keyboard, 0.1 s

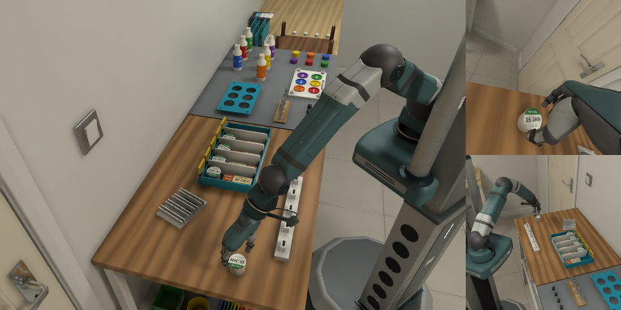R 3 804 527, -3 100 5, -81 0 -59, 36, tips 16 12 124, 15 81 125, 7 44 74. Base. Camera 866, -1 65 76, 100 1 0

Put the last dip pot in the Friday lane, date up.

> f5 z3
